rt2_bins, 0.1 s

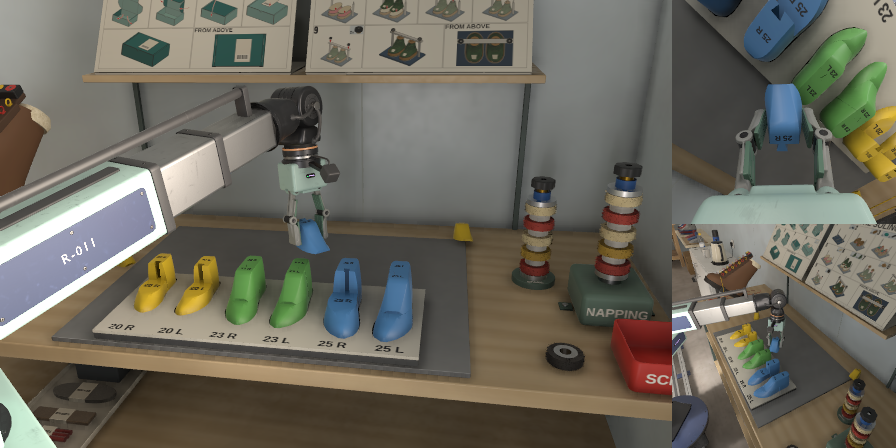R 678 130 119, -5 -14 -99, -99 12 3, 45. Base. Camera 38 -641 532, 63 68 -37, 73 -68 -2

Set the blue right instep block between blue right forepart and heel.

0 124 111 129 124 124 101 165 128 128 128
